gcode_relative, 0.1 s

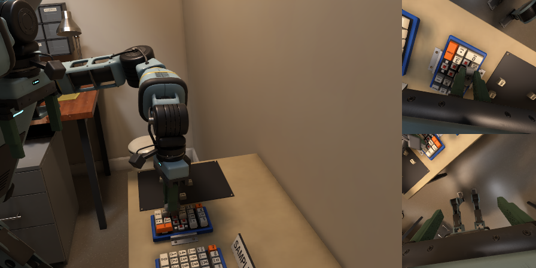R 351 -101 282, 0 0 -100, 0 -100 0, 110. L 544 46 51, -8 -6 -99, -59 80 0, 17. Base. Camera 801 -652 546, -22 89 -40, 98 21 -6

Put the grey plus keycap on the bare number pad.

T2 G91 G1 X8.1 Y-11.6 Z-0.3 A0.0 B0.1 C-3.5 S13.0
